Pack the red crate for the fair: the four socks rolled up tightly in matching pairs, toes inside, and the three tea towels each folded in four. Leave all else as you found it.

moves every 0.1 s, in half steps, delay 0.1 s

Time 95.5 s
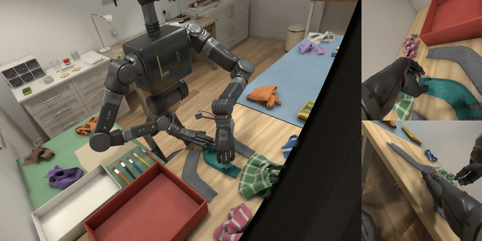C540 R480710439526596493593473475028t556604574i526641600m504653602r483645597l460623585e373657418 L509685395500600500512500599030t515475624i521431625m504431625r487430622l472429609e550637488

hold
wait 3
L499498502
hold
hold
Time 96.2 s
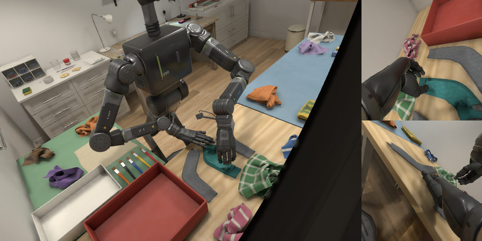C540 R480710439526596493593473475028t556604574i526641600m504653602r483645597l460623585e373657418 L509685395500600500512500599030t515475624i521431625m504431625r487430622l472429609e550637488

hold
R503502499499500497500
R503506499
R504508500498500496500
R505506499499500495500
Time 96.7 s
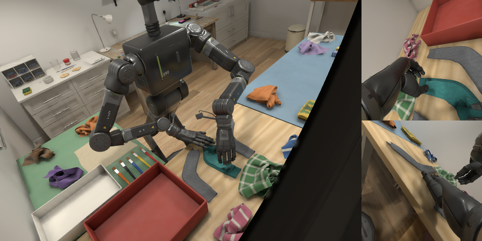C540 R481711438528596492593471475028t556604574i526641600m504653602r483645597l460623585e373657418 L509685395500600500512500599030t515475624i521431625m504431625r487430622l472429609e550637488

R501504494
R499500490
R500498488e501490487
R501498487498500499500e501490487
